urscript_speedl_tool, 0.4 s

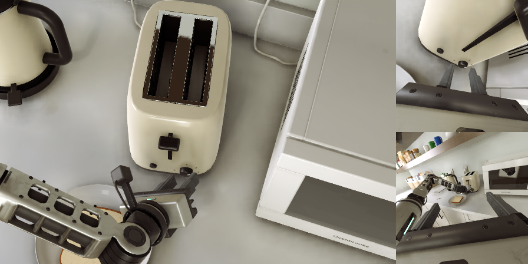R 96 665 -157, -25 7 97, 97 3 25, 110. L 17 894 378, 40 54 74, 86 -50 -10, 35. Camera 1855, 4 88 47, 100 -5 0

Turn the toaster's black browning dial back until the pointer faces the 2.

speedl(in_tool([0.000, 0.000, 0.000, 0.00, 0.00, 0.00]), a=5) # right
rq_move(0) # right
speedl(in_tool([-0.004, 0.037, -0.169, 0.38, -0.01, 0.47]), a=5) # left
rq_move(86) # left
